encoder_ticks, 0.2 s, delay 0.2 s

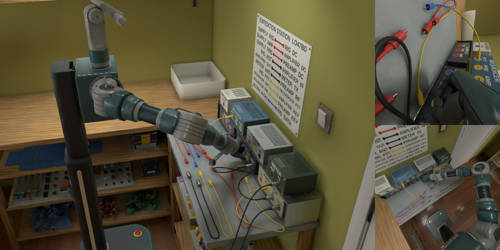R joints 87 44 -126 89 22 0 4, 628 -131 42, 70 -4 -71, -3 100 -9, 0, tips 17 40 107, 19 52 108, 6 43 73, -10 40 66, -22 39 59. Torso joints 728. Base. Camera 72 -1411 1031, 19 84 -51, 97 -23 -1
3035,2548,614,3058,2295,2044,2089,0,17,40,107,19,52,108,6,43,73,-10,40,66,-22,39,59,728,0,0,2048

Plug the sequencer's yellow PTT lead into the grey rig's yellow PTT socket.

2958,2595,721,3115,2275,1944,2086,8,17,29,107,17,64,108,6,44,74,-10,40,66,-21,39,60,728,0,0,2048
